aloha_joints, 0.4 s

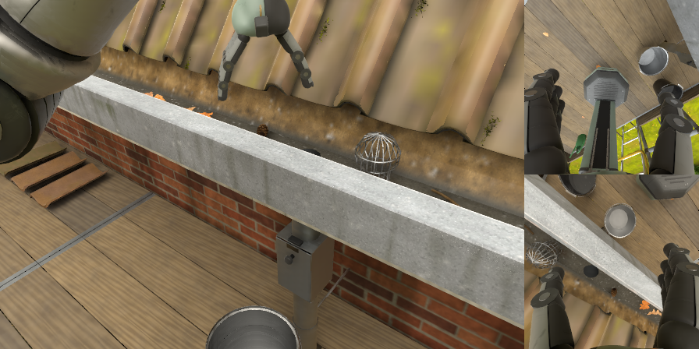R joints 6 129 -9 113 -72 35 24, 374 -512 1085, 0 0 -100, 0 100 0, 126, tips 0 -75 145, 23 74 147, 0 74 147, -23 74 147. L joints 129 -3 -122 77 -67 46 -102, 559 -27 1086, 0 0 -100, 0 -100 0, 126, tips 0 76 145, 23 -74 147, 0 -74 147, -23 -74 147. Torso joints 707. Camera -295 -461 1352, 82 -4 -57, -9 -99 -6
[2.259, -0.044, -2.123, 1.343, -1.168, 0.797, -1.786, 1.00, 0.000, 0.076, 0.145, 0.023, -0.074, 0.147, 0.000, -0.074, 0.147, -0.023, -0.074, 0.147, 0.105, 2.249, -0.149, 1.981, -1.250, 0.604, 0.422, 1.00, 0.000, -0.075, 0.145, 0.023, 0.074, 0.147, 0.000, 0.074, 0.147, -0.023, 0.074, 0.147, 0.707]

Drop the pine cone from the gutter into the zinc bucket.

[2.260, -0.046, -2.123, 1.341, -1.168, 0.797, -1.786, 1.00, 0.000, 0.076, 0.145, 0.023, -0.074, 0.147, 0.000, -0.074, 0.147, -0.023, -0.074, 0.147, 0.163, 2.215, -0.206, 1.969, -1.242, 0.571, 0.440, 1.00, 0.000, -0.075, 0.145, 0.023, 0.074, 0.147, 0.000, 0.074, 0.147, -0.023, 0.074, 0.147, 0.707]
